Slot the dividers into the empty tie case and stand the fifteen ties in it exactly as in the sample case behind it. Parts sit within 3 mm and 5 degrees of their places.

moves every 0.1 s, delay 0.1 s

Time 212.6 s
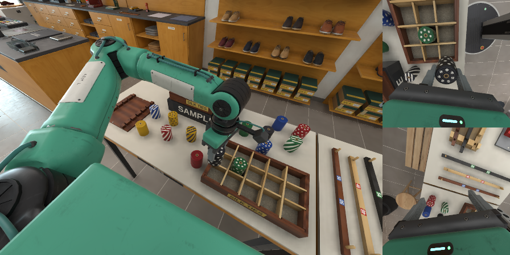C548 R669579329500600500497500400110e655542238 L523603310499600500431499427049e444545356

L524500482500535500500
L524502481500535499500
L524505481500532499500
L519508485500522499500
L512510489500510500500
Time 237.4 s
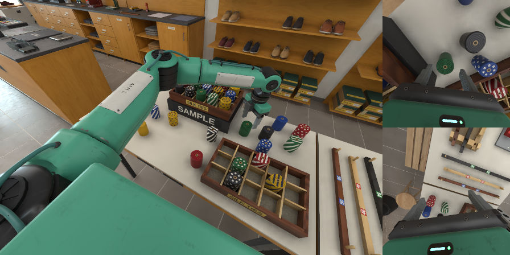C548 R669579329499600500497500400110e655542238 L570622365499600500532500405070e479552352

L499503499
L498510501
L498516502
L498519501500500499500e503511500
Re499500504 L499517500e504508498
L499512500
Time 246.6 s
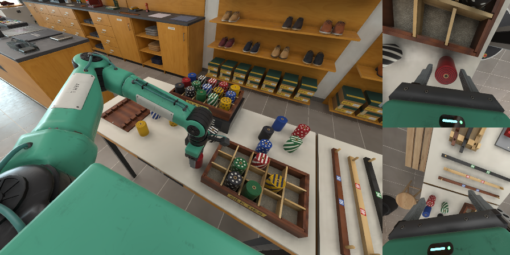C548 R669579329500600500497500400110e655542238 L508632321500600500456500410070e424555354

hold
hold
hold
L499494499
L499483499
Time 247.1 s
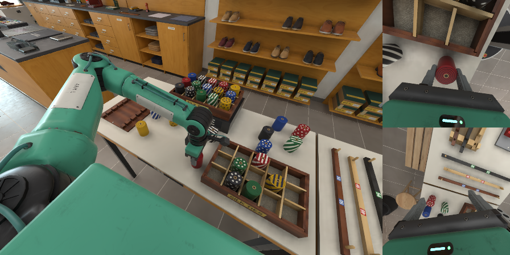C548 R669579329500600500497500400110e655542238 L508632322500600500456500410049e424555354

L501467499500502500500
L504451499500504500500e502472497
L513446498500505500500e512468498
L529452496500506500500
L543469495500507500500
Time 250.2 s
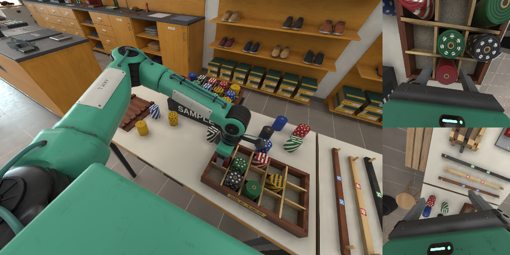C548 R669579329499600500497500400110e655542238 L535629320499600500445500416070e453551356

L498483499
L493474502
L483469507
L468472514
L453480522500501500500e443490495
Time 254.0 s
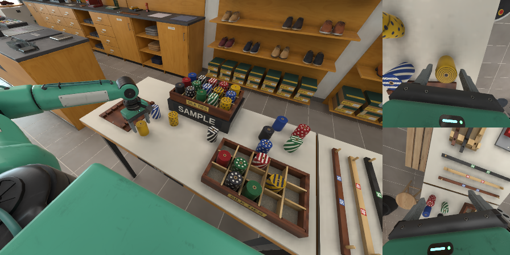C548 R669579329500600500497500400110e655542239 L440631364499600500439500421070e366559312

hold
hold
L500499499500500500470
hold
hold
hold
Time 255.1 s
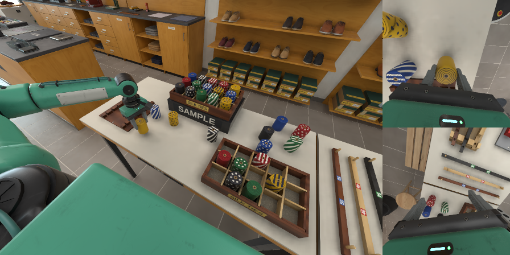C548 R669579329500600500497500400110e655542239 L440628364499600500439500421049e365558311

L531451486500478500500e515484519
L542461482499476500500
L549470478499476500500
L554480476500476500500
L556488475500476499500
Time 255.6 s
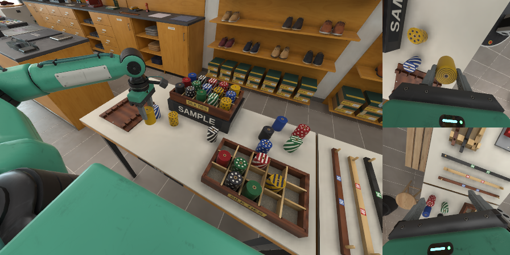C548 R669579329500600500497500400110e655542239 L456604358499600500473500404049e373551321

L556493476499475499500e545481536
L557497475499475499500e550480535
L558499475500476500500e554482534
L557499476500476500500e556483530
L557499476500475499500
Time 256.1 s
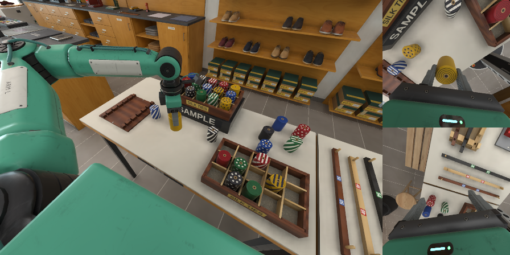C548 R669579329500600500497500400110e655542238 L486600346499600500518500402049e397541340

L557499476500475499500
L557499475500476499500
L557500476500476499500e566488513
L557500476500476499500e566489508
L557499476500475499500e566490503
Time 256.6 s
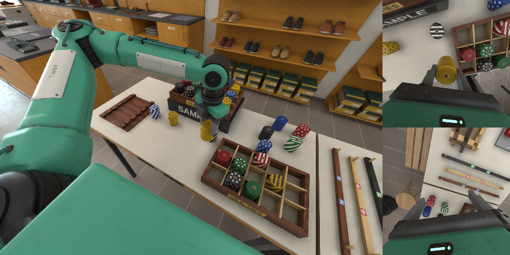C548 R669579329500600500497500400110e655542238 L521599333499600500563500422049e431533352

L557500476500475499500e565493499
L556500476500476499500e564494494
L555499476500476499500e562495490
L556499477500476499500e561497486
L556499477500476499500e559499483
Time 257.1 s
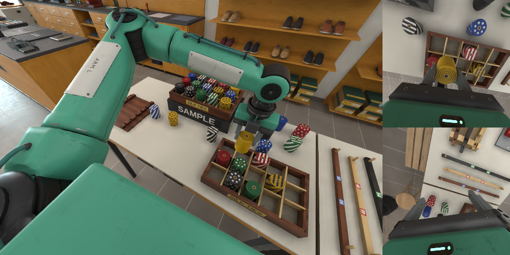C548 R669579329500600500497500400110e655542238 L552600320499600500591501458049e466528350

L556500477500475499500e558500479
L556501477500475499500e557503476
L556503478500476499500e555505473
L554506479500477499500e552508471
L549510481500479499500e547512471
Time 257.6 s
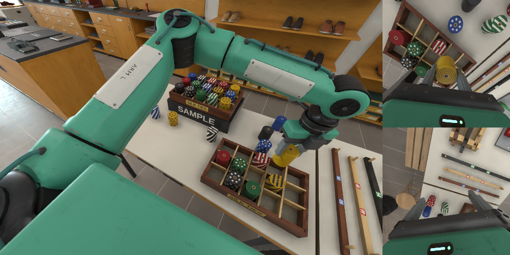C548 R669579329500600500497500400110e655542238 L583601308499600499600501501049e497528339

L537512485500484499500e536513476
L523513492
L510510498501497499500
hold
L499500500500500499500
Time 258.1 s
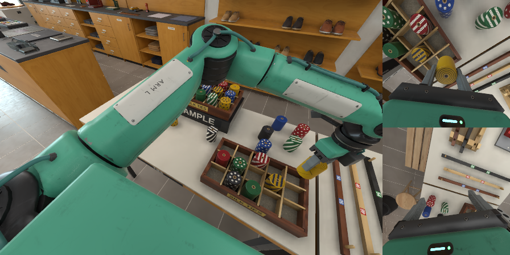C548 R668579329499600500497500400110e654542239 L600607301499600499597501525049e513533329

hold
hold
hold
L498498500
L497498500
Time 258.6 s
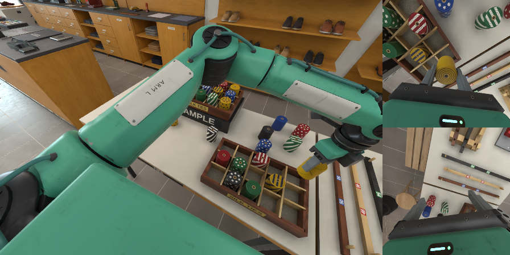C548 R668579329499600500497500400110e654542239 L600607301500600499597500525049e513533329

L497499500
L497499500
L498499500
hold
L499500500
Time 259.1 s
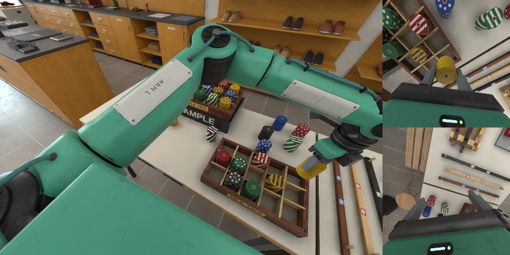C548 R668579329499600500497500400110e654542239 L600607302500600499597500525049e513533329

L498508500
L498518501500499500500
L499530501
L499537501500499500500e507521500
L499534500
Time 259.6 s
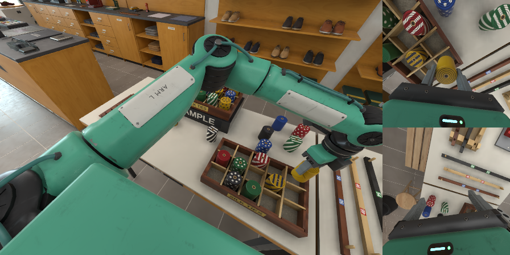C548 R669579329500600500497500400110e654542239 L600615302500600499597500525049e514537330

L498526500
L498518499
L498511499
L499505499
hold
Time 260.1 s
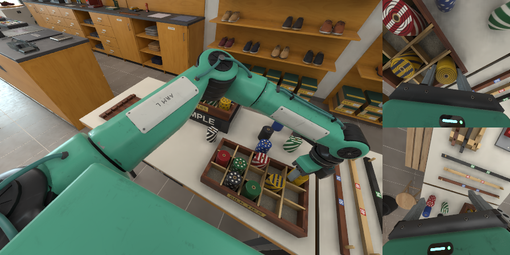C548 R668579329499600500497500400110e654542238 L600629302500600499597500526049e516545330

hold
hold
L499499500500500500521
hold
hold
L498499499
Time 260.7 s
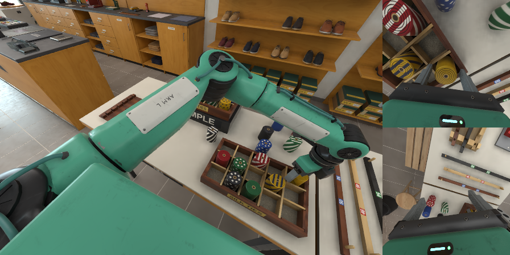C548 R669579329499600500497500400110e654542239 L600629302499600500597501526070e516545330

L498494499
L498484500
L497472501e496485500
L494462502e493478501
L483460509
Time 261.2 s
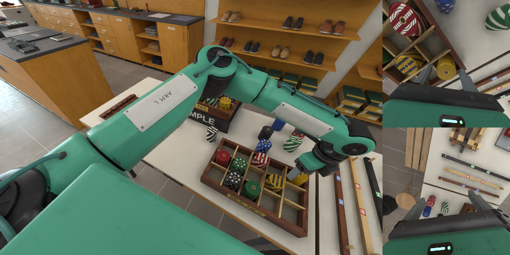C548 R668579329499600500497500400110e654542238 L599623303500600499597501526070e515541330

L465468521
L451479531
L446487535e449487529
L445493535500499500500e447489526
L445497534e446494523
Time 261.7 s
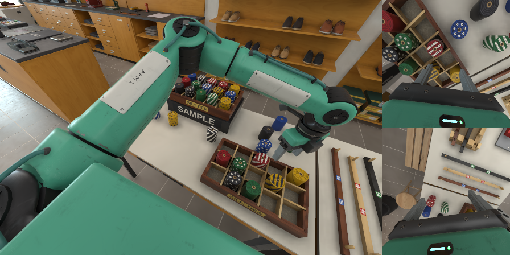C548 R668579329499600500497500400110e654542239 L584609312500600500597500526070e495530341

L445498534e446498520
L445499534e445500517
L444499535e443501514
L445499534e444502510
L445499534e443505507
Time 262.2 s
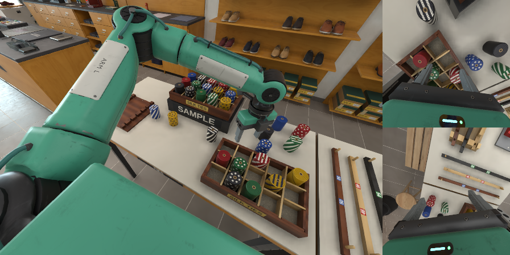C548 R669579329499600500497500400110e655542238 L552608332500600499596500527070e464528351

L446500534e444505503
L445500534e444507500
L445499534e445508497
L445499535e447507493
L445499534e449508490
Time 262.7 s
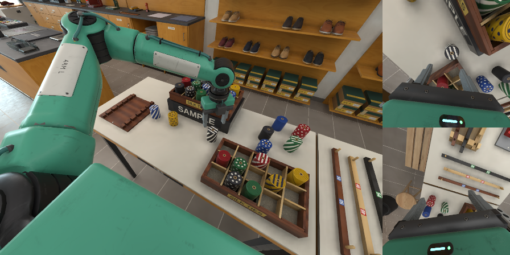C548 R669579329499600500497500400110e655542238 L523608350500600499596500527070e432531351

L446499534501500500500e451510488
L445499534e454510486
L446499534e459510485
L446499534e464511485
L446500534e466511484
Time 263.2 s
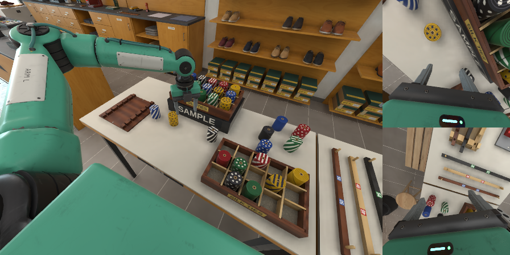C548 R669579329500600500497500400110e655542238 L493608369501600500596499526070e405535343

L446501534e469512484
L446504534e475512486
L447508534e480510488
L451514531
L457521527
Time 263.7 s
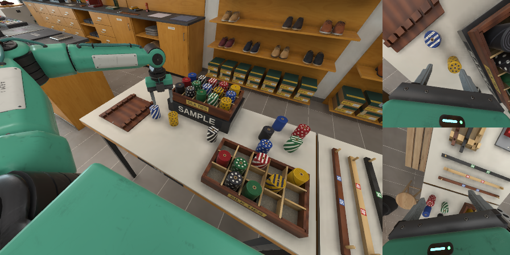C548 R669579329500600500497500400110e655542238 L464610387500600499596500527070e388541334

L469524519
L483521510
L494514503
L499506500
hold
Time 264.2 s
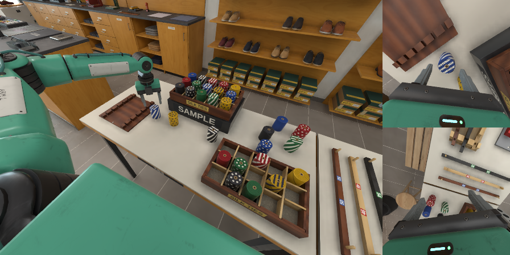C548 R669579329500600500497500400110e655542238 L450621396500600499596500527070e384547332

hold
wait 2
L501499498
hold
L501499498
hold
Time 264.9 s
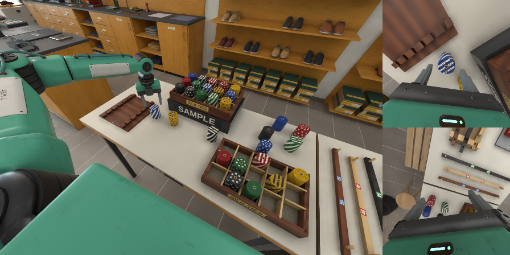C548 R669579329500600500497500400110e655542238 L450621395500600500596500527070e384547332

hold
hold
L499507500
L499515500501499500500
L499519500
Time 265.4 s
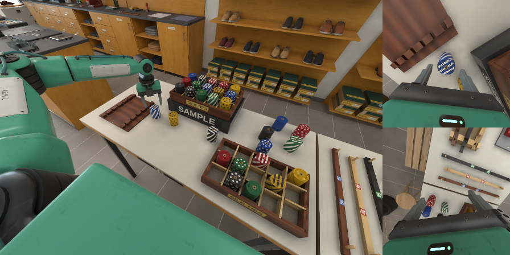C548 R669579329500600500497500400110e655542238 L450624396500600500596500527070e385547332

L500518500e507502506
L500515500
L500510499
L500505498
L500501499
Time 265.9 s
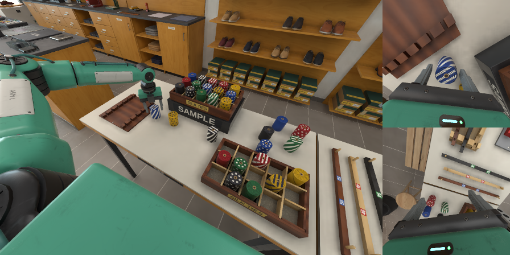C548 R669579329500600500497500400110e655542238 L450632396500600500596500527070e386549333

hold
hold
L500499499500500500470
hold
hold
hold
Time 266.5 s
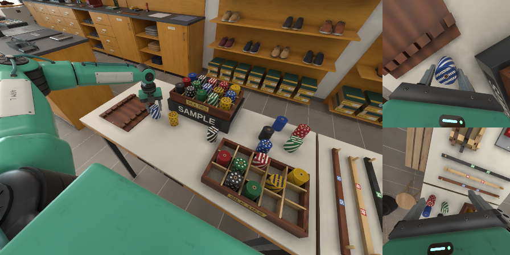C548 R669579329500600500497500400110e655542238 L450632396500600500596500527056e386549334

L500497499
L500487499500501500500
L501475498500504500500
L505460493500514500500
L511449488500525501500e500486498
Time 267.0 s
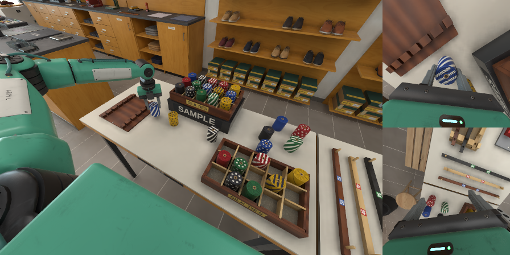C548 R669579329500600500497500400110e655542238 L450627396500600500597500525049e385548333

L521448481500532501500e504482500
L531454474500535500500e507485503
L538465467500536500500e512487507
L542476463500535500500e517486510
L545486461500535500500e521489513
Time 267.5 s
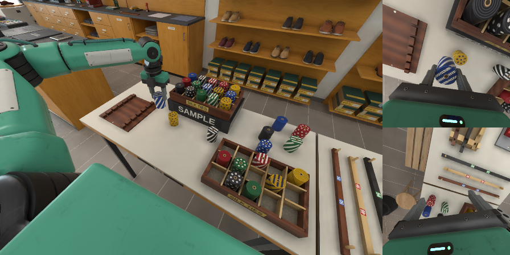C548 R669579329500600500497500400110e655542238 L465603383500600501592500462049e386541332

L547492459500535500500e525489515
L548496459499535500500
L547498459499535500500
L547500459500536500500e537491518
L547500459500536500500e541490518
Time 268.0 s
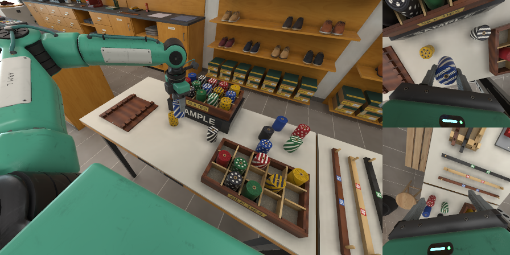C548 R669579329500600500497500400110e655542238 L491599362500600500549500413049e399535340

L547499459500535500500e543490517
L547499459499535499500e547493516
L547500459499535500500e551495515
L547500459500535500500e554496513
L546499460500535499500e555498509
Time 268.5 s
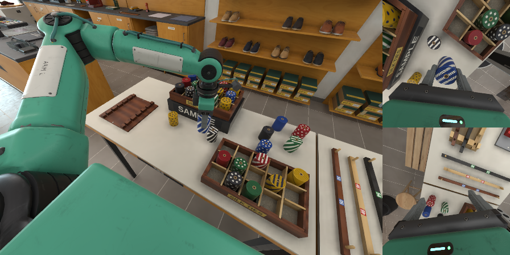C548 R669579329500600500497500400110e655542238 L517600341499600500485500401049e423530349

L546499460499535499500e557499506
L546500459499535500500e561500503
L546500459500535500500e562503500
L546502459500536499500e560506497
L545503461500535499500e559507493
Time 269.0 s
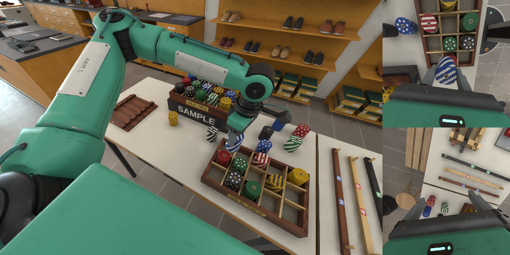C548 R669579329500600500497500400110e655542238 L543600320499600500427499432049e455529352

L543507463500533499500e557509490
L538511466500529499500
L526514476500518499500
L513514487500507500500
L504508496500502500500
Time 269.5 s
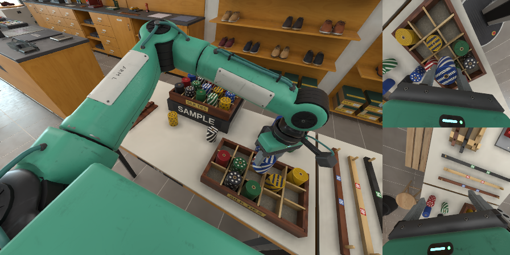C548 R669579329499600500497500400110e654542239 L563606304499600500403499474049e482534348

L500502499
hold
hold
hold
hold
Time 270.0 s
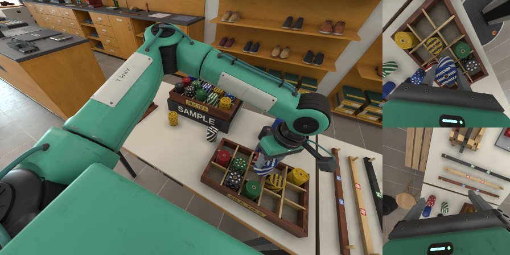C548 R669579329500600500497500400110e655542238 L564607303499600500403499475049e484535347

L497499501
hold
hold
hold
L498509499500499499500
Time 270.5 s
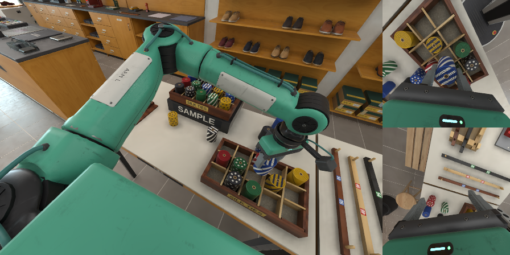C548 R669579329499600500497500400110e655542238 L564607304499600500403499475049e484535347

L498520499
L498531500500499499500e504517502
L499537500e505520502
L499534499500499499500e506520501
L499527499e504516501
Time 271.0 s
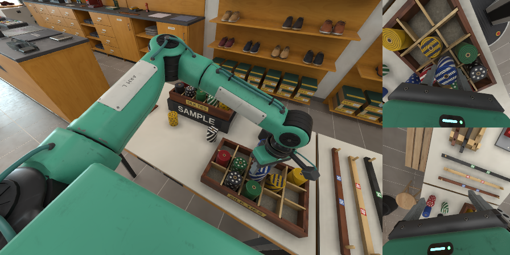C548 R669579329499600500497500400110e655542238 L563619304500600500404500473049e485542348

L498518499
L498512499500500500500
hold
L499501500
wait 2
L499499500
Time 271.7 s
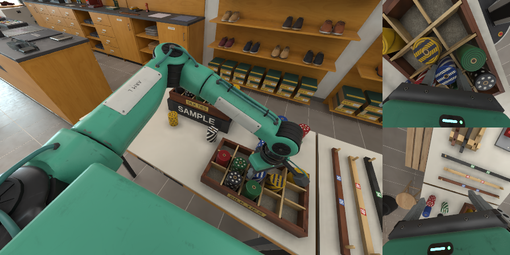C548 R669579329499600500497500400110e655542239 L563629304500600500404500473049e487547349

hold
hold
hold
L499499499500500500521
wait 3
L498496500
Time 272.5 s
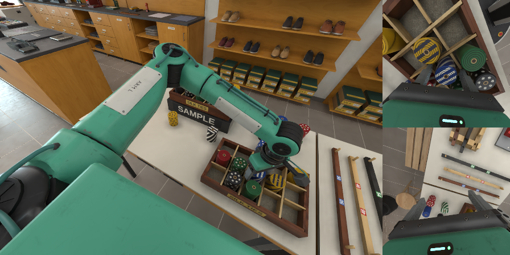C548 R669579329499600500497500400110e655542238 L563629304500600500404500473070e487547349

L498488500
L498477500
L498465501
L492462510
L480470528500501500500e469485508
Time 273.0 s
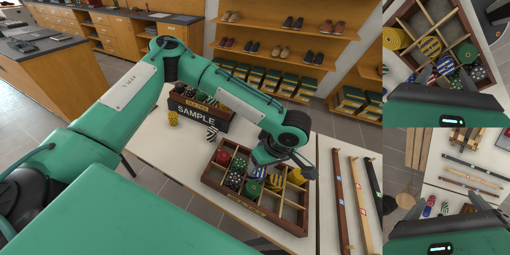C548 R669579329499600500497500400110e654542238 L563618304500600500404500473070e485542349

L469481543e455490512
L465491550500502500500e451497512
L464497551
L465498551500502500500
L465499550501502500500
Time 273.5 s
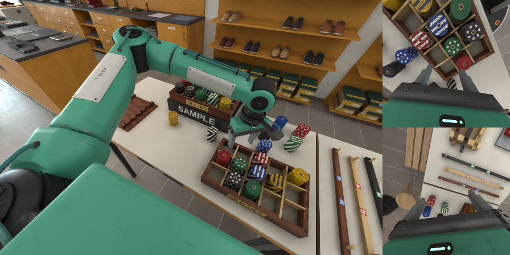C548 R669579329500600500497500400110e655542238 L546611328500600499403500476070e462538354

L465501550501502500500e458504502
L466506548
L471515542500501500500
L478522532
L487522518501501501500
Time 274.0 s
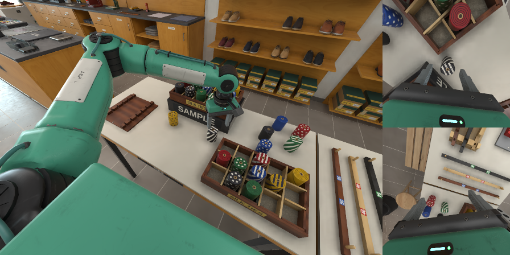C548 R669579329500600500497500400110e655542238 L529615353500600499402500478070e439542355

L495516506
L499507500
hold
hold
hold
hold
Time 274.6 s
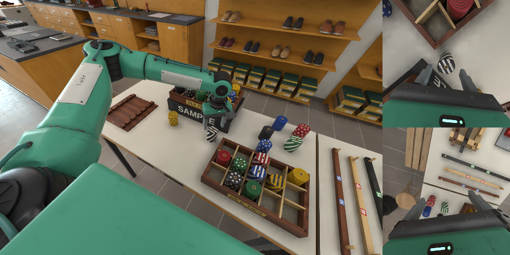C548 R669579329500600500497500400110e655542238 L527621356499600500402499479070e436546355

hold
L500500498
hold
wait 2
L498506500500506499500e501501500
L498514500500512499500
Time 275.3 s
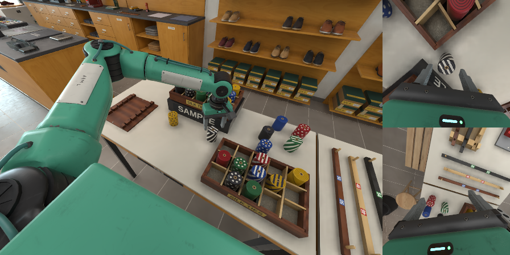C548 R669579329500600500497500400110e655542238 L527621356499600500402499479070e437546355

L498519500500513500500
L499519500500510500500
L499515500
L499510499
L499505499
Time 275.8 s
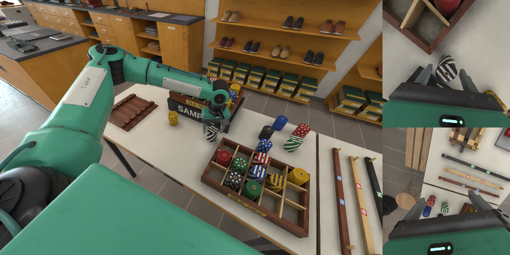C548 R669579329500600500497500400110e655542238 L527629356500600500400500496070e437550356

hold
hold
hold
L499499499500500500470
hold
hold
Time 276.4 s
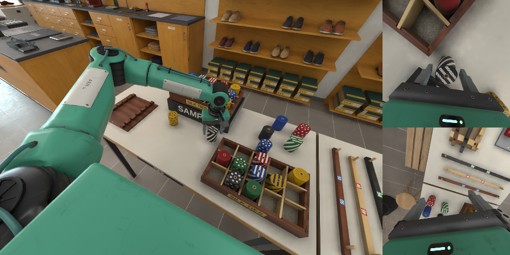C548 R669579329500600500497500400110e655542238 L527631356500600500400500496062e438551356

hold
L499494500
L499484500500499499500
L499473499500492499500
L500465497500480500500e500481498
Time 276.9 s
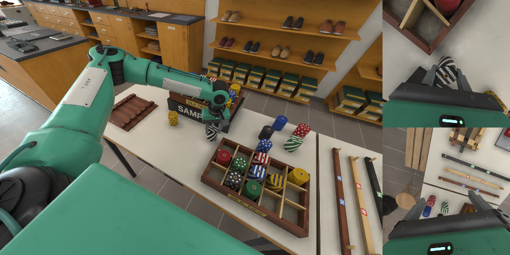C548 R669579329499600500497500400110e655542238 L527629356500600500400500496049e437550355

L502462495500471501500
L505463493500467500500
L508466490499466500500
L512469487499466500500e514482498
L516477482500466500500e519483498
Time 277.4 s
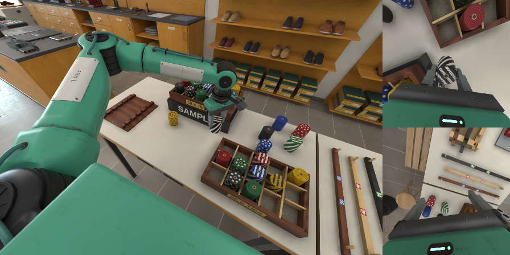C548 R669579329500600500497500400110e655542238 L530610353500600500415500447049e438540354

L521487477500466500500e526486498
L524495474500466500500e530490498
L524497474500466500500e531492498
L524499473499466500500e531493497
L524499473499466499500
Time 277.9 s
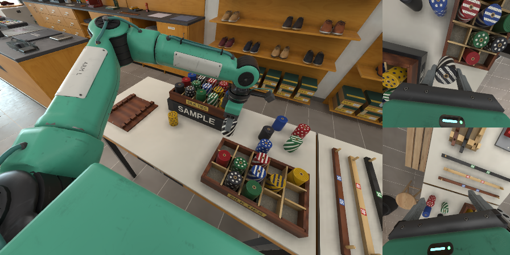C548 R669579329499600500497500400110e655542238 L541604342500600501463500407049e451532353

L524501474500466499500
L524501473500467500500
L521504476500474500500
L515507483500485499500e523500495
L508507490
